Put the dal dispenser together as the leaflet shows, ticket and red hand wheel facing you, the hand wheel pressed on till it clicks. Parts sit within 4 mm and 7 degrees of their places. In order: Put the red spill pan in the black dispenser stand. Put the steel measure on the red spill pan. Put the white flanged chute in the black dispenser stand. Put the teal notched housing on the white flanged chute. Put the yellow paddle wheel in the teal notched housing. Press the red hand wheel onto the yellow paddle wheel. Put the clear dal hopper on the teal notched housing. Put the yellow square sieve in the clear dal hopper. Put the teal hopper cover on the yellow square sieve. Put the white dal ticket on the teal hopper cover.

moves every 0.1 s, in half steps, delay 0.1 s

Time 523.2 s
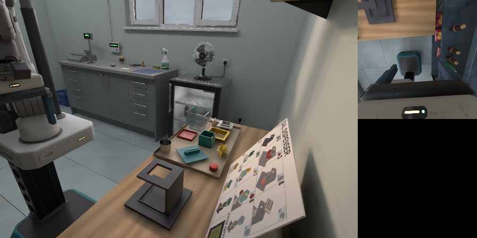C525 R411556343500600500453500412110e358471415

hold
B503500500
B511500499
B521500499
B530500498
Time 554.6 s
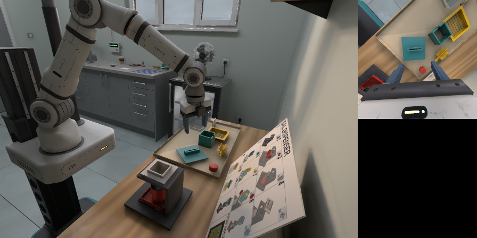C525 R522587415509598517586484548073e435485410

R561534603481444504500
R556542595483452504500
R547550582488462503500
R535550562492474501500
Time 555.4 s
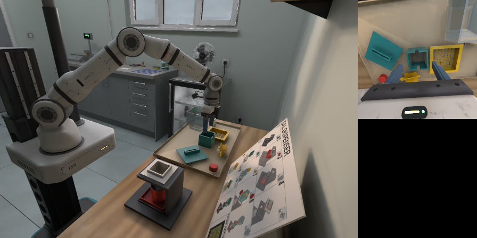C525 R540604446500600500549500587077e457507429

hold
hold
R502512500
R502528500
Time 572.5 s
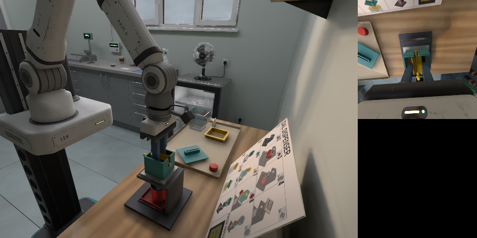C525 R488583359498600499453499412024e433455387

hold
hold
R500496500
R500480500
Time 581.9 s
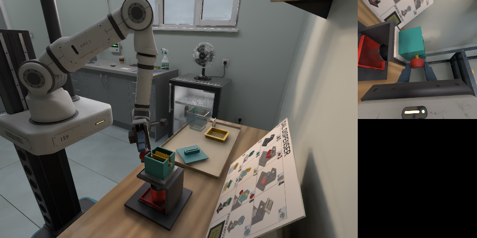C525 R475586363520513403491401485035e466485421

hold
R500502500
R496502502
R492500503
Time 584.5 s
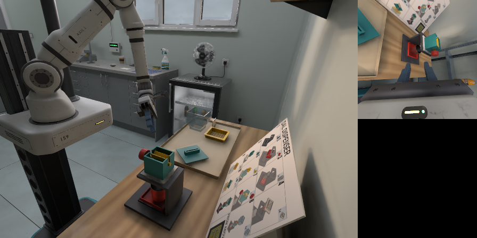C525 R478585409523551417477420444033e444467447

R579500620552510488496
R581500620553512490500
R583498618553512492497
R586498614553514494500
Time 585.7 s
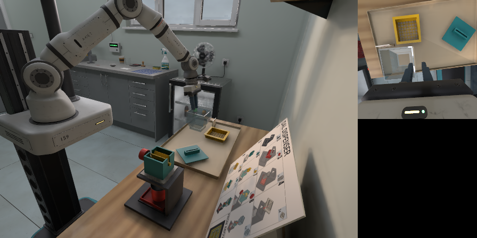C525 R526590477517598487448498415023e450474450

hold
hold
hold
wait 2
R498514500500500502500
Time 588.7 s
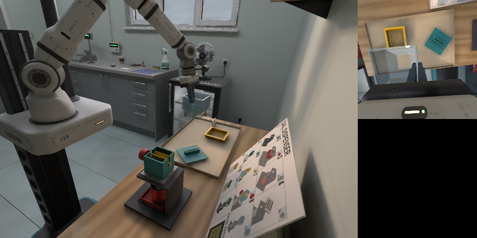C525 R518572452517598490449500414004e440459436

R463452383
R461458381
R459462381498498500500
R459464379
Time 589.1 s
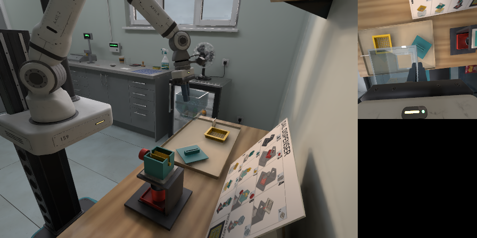C525 R510562427517598490449500414004e428449423

R459466379
R461470377
R460474377500498500500
R460478375
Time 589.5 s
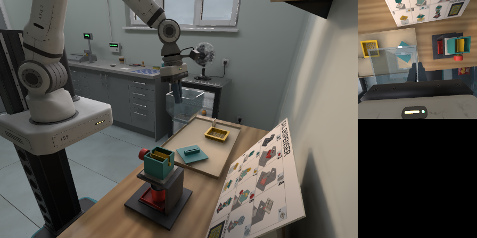C525 R501555401517598490450500413004e416443412

R460480375
R460482375498500500500
R460486375
R460490375498498500500
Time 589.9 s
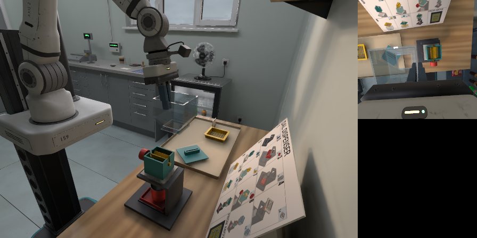C525 R492551374518598490451500413004e409441405

R463496383
R467504396
R474514425
R485518452
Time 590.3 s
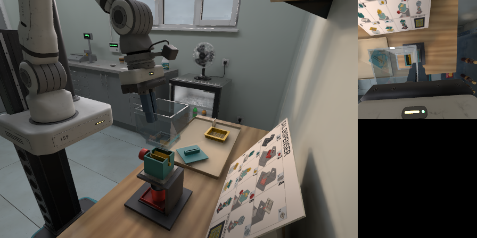C525 R483552349518598490452500412004e407441396

R495512477
R499504492
hold
hold
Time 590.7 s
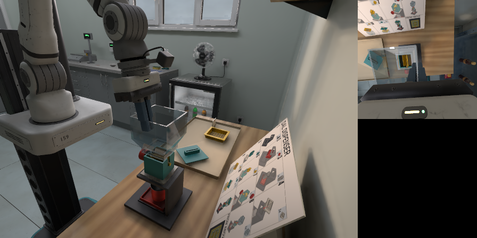C525 R482554346517598489452499412004e408442395

R498508502
R496518502502498500500
R498518502
R498516502
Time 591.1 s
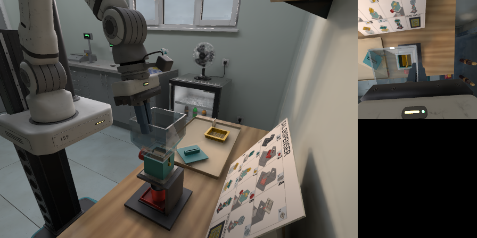C525 R482556346517598490453499412004e409442394

R498514502
R500514500
R500514500
R500512500
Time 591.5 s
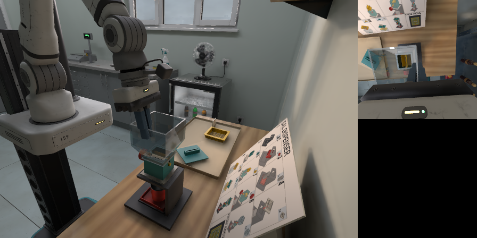C525 R482560347517598490453500412004e411443393

hold
hold
R500502500500500500511
hold
hold
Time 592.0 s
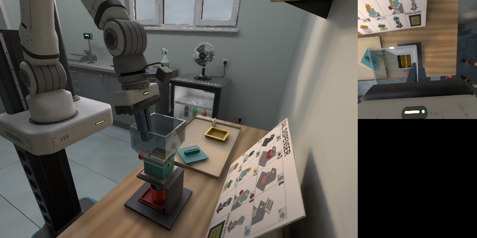C525 R482561347517598491453500412004e412444392

hold
hold
hold
R500496500
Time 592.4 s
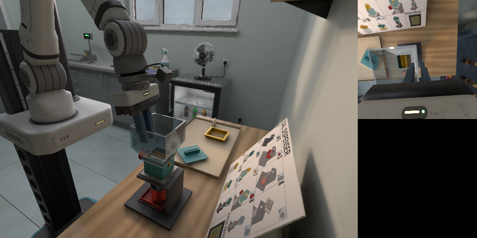C525 R482561347517598491453500412015e412444392

R500478500
R500458502
R505440511
R513434526500496500500
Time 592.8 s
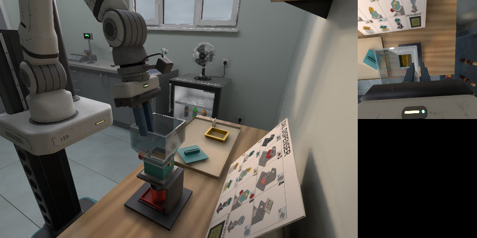C525 R482555347518598491453500412015e410443394

R533450562500484502500
R551474598500472504503
R561496616502462504500
R563508620502458504504
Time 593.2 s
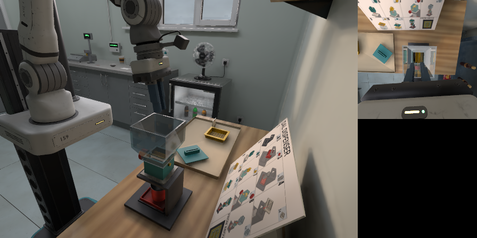C525 R492546366517598493470499405018e408441401

R561518620502456504500
R561524620502454504500
R561532620502454502500
R561536620502454500500
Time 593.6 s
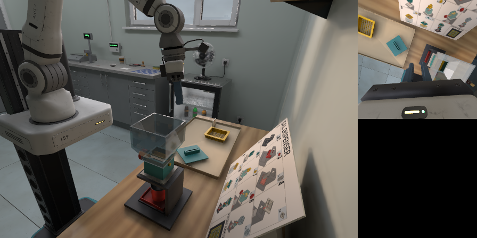C525 R504550388515599498499499400019e415443405

R559538617504454500503
R559540617504456500504
R560546615502456498500
R558550615502456498500
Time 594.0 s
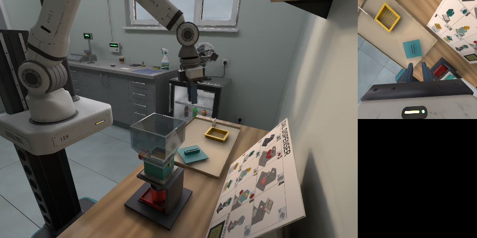C525 R518559417514599505536500407023e432451414

R558554613504456498500
R558558611504458498500
R556564607502458496500
R555568605503460494503
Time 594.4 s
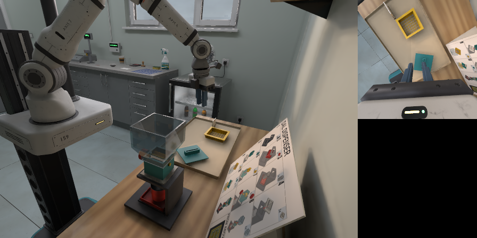C525 R529570438512599510560501420023e443459421

R553574603505462494500
R550582596504466496500
R546592590502470496500
R541598581502474496500
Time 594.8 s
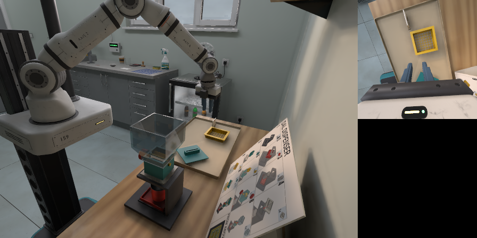C525 R540586460510598515580501440026e457475431

R533602562502482496500
R525600543502490496500
R513582524
R507558511
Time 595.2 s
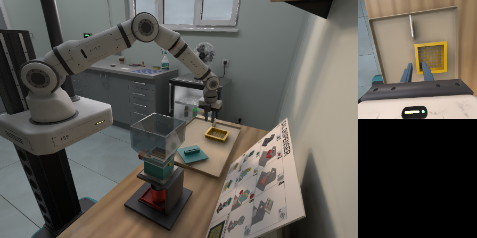C525 R547607472510598517586500450026e467494440

R502530502
hold
hold
R500500498
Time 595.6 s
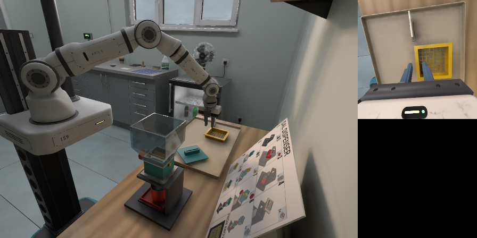C525 R547613473511598518586500449026e469500441

hold
hold
R500510500
R498522500498500500500
R498534500
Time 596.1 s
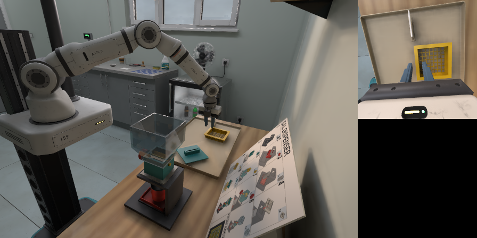C525 R547614473511598518586500449026e469500441

R498538500
R498532498
R500524498
R500512500
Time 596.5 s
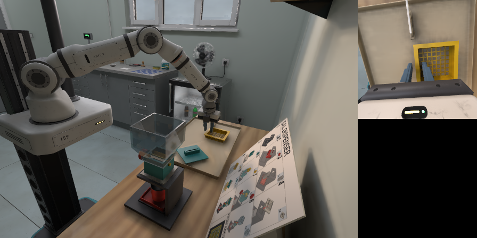C525 R547621472511598517586499449026e471505442

hold
hold
R500500500500500500474
R500500500
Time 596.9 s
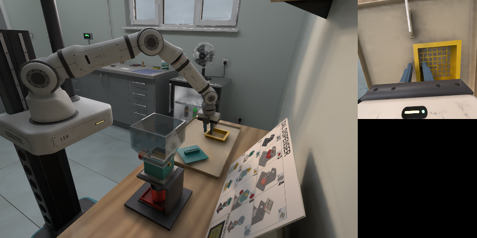C525 R547623472511598517586499449026e471506442

hold
hold
hold
hold
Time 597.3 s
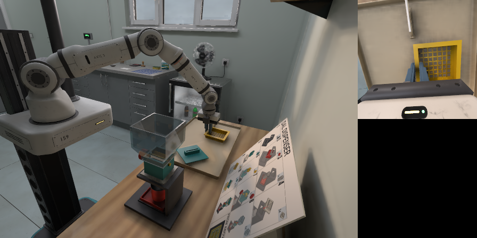C525 R547623472511598517586499449010e471506442

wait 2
R500482500
R500460498
R497434494
R491418487500502502500
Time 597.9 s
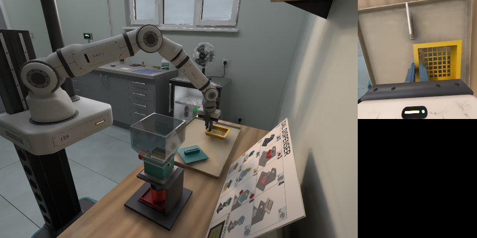C525 R547617472511598517586499449010e470503441

R487400474500506502500
R478390459500512502500
R472390445498518502500
R465396434498524504500
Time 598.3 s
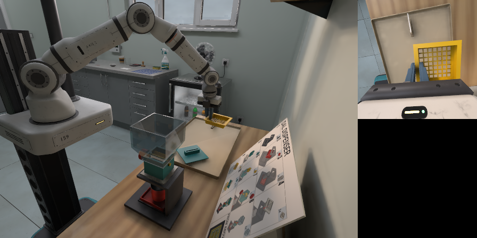C525 R543595465511598516583500444010e464487437

R462406425497532506500
R459412417498536504500
R456418411498540504500
R452422408498542504500
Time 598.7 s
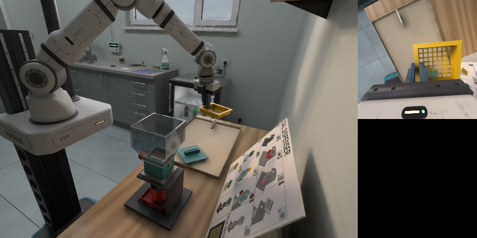C525 R534573446513598512563501423010e449465426

R450430404498544504500
R451434400498546504500
R451440398498548504500
R449444396498550502500
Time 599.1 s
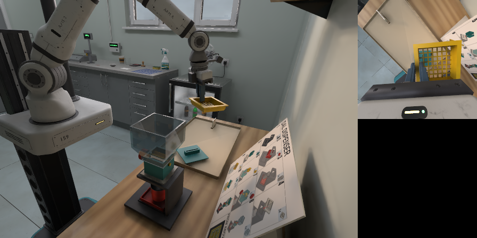C525 R524560428514599507538501408010e438455419

R448448393498552500500
R446452391498552500500
R444458389498550500500
R444464389498552498500
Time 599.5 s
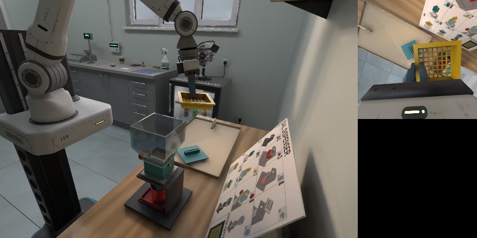C525 R513549405515599500501500400010e424446411

R444470387498552498500
R444478387498550498500
R449494396498544498500
R456508409498534498500
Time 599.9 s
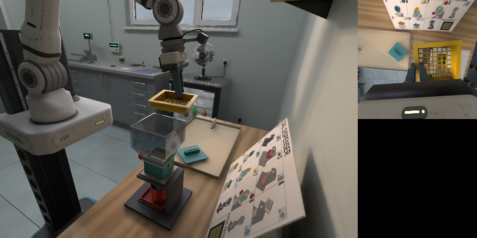C525 R501543381517598494465500407010e412442406

R469524438498520498500
R482530466498510500500
R493520487
R498508498500500500500
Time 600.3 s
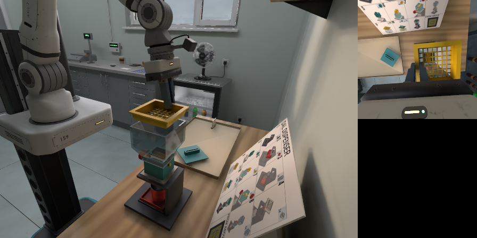C525 R495548370517598491452500412010e410441402

R500500500
hold
R500502500
R498510500498500500500
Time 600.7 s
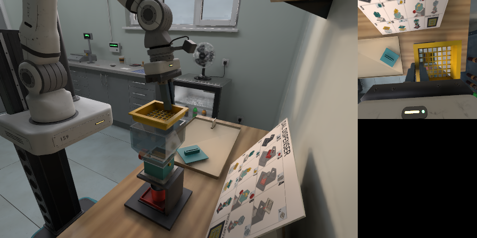C525 R495548370517598491453500412010e410442402

R496518502496500500500
R496522502
R498520500
R500518500
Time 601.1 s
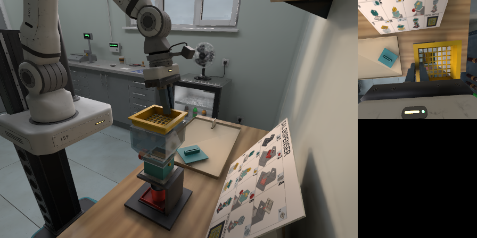C525 R494552370517598490453499412010e411442402

R500518500
R500518500
R500516500
R500510500
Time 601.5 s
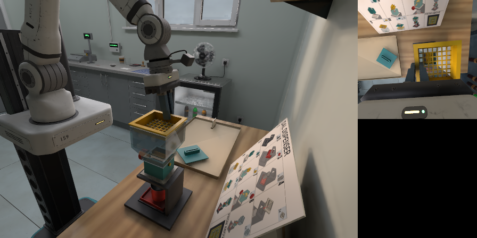C525 R494556370517598490453499412010e414443401

hold
hold
R498500500500500500512
hold
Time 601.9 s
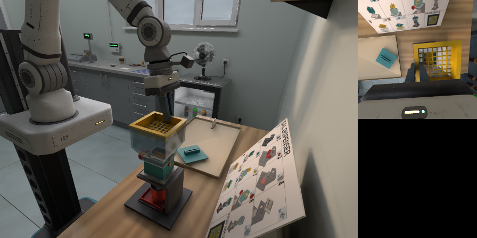C525 R494557370517598489453499412010e414443401

hold
R500500500
R502490500
R502470500
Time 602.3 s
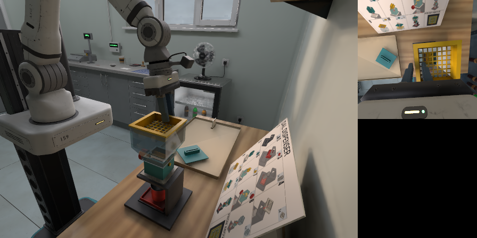C525 R494557370517598490453499412022e414443401

R508456517502506500508
R519454542504514502500
R535476568508522505514
R545508586509532505500
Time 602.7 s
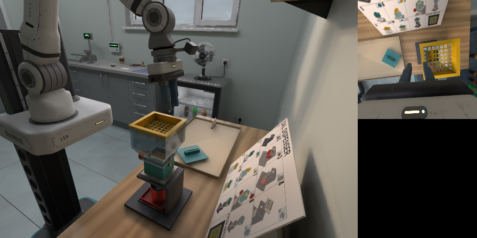C525 R497548376515598490446500416034e412442403

R548536594511538507520
R546552596511538507500
R544568591511538507519
R542582589509538507500
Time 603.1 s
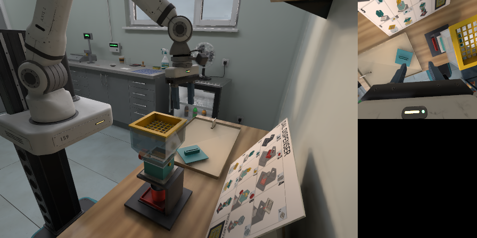C525 R507557396508600494425502434063e423446408

R541596583509536505514
R538608575508530505500
R530616560506524505506
R525624549504518502500
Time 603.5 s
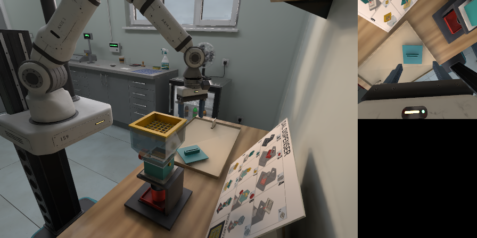C525 R516578413501600498411500454085e441457413

R518624536504512500500
R511618523502506500500
R507598511
R504572504
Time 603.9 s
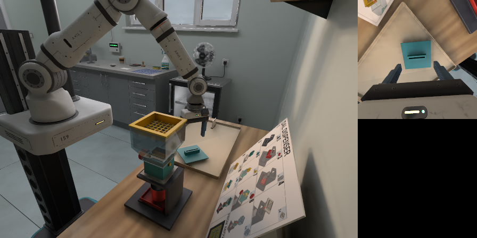C525 R519604420499600500408499462086e457473417

R502542502
R500518500
hold
hold
